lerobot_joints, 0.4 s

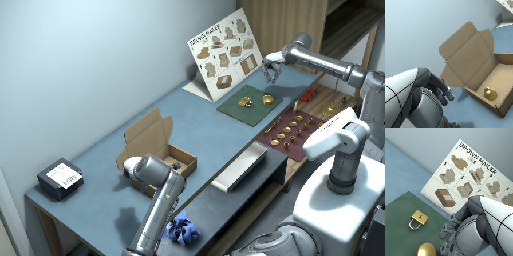R joints 32 87 -24 90 83 -59 11, 636 -633 136, 2 0 -100, 100 0 2, 4, tips 16 35 134, 26 54 135, 7 55 135, -11 44 71. L joints 51 56 -35 130 48 -84 52, 629 184 172, 16 -5 -99, -94 30 -17, 40, tips 14 -22 134, 26 -79 135, 7 -79 135, -11 -43 71. Torso joints 620. Base. Camera -194 887 1289, 49 -59 -64, -78 -63 -2
{"right_j1.pos": 31.9, "right_j2.pos": 87.3, "right_j3.pos": -23.8, "right_j4.pos": 89.6, "right_j5.pos": 82.7, "right_j6.pos": -58.8, "right_j7.pos": 11.3, "right_grip.pos": 4, "right_thumb_x.pos": 15.9, "right_thumb_y.pos": 34.8, "right_thumb_z.pos": 134.3, "right_index_x.pos": 25.9, "right_index_y.pos": 54.4, "right_index_z.pos": 135.4, "right_middle_x.pos": 6.8, "right_middle_y.pos": 54.9, "right_middle_z.pos": 135.2, "right_ring_x.pos": -10.8, "right_ring_y.pos": 43.5, "right_ring_z.pos": 71.3, "left_j1.pos": 51.1, "left_j2.pos": 56.5, "left_j3.pos": -35.3, "left_j4.pos": 129.7, "left_j5.pos": 48.2, "left_j6.pos": -83.9, "left_j7.pos": 52.2, "left_grip.pos": 39, "left_thumb_x.pos": 13.9, "left_thumb_y.pos": -22.3, "left_thumb_z.pos": 134.0, "left_index_x.pos": 25.7, "left_index_y.pos": -79.1, "left_index_z.pos": 135.1, "left_middle_x.pos": 6.6, "left_middle_y.pos": -78.8, "left_middle_z.pos": 134.8, "left_ring_x.pos": -10.8, "left_ring_y.pos": -43.3, "left_ring_z.pos": 70.9, "t1.pos": 619.5, "forward.pos": 0.0, "left.pos": 0.0, "turn_left.pos": 0.0}

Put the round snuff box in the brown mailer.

{"right_j1.pos": 30.4, "right_j2.pos": 86.6, "right_j3.pos": -24.1, "right_j4.pos": 89.9, "right_j5.pos": 81.7, "right_j6.pos": -57.2, "right_j7.pos": 11.6, "right_grip.pos": 25, "right_thumb_x.pos": 14.7, "right_thumb_y.pos": 28.0, "right_thumb_z.pos": 134.3, "right_index_x.pos": 25.8, "right_index_y.pos": 72.6, "right_index_z.pos": 135.8, "right_middle_x.pos": 6.8, "right_middle_y.pos": 73.3, "right_middle_z.pos": 135.1, "right_ring_x.pos": -10.8, "right_ring_y.pos": 42.8, "right_ring_z.pos": 71.3, "left_j1.pos": 51.1, "left_j2.pos": 56.5, "left_j3.pos": -35.3, "left_j4.pos": 129.7, "left_j5.pos": 48.2, "left_j6.pos": -83.9, "left_j7.pos": 52.2, "left_grip.pos": 39, "left_thumb_x.pos": 14.0, "left_thumb_y.pos": -23.0, "left_thumb_z.pos": 134.0, "left_index_x.pos": 25.7, "left_index_y.pos": -79.1, "left_index_z.pos": 135.0, "left_middle_x.pos": 6.6, "left_middle_y.pos": -78.8, "left_middle_z.pos": 134.7, "left_ring_x.pos": -10.8, "left_ring_y.pos": -44.0, "left_ring_z.pos": 70.5, "t1.pos": 619.5, "forward.pos": -0.1, "left.pos": 0.0, "turn_left.pos": 0.0}
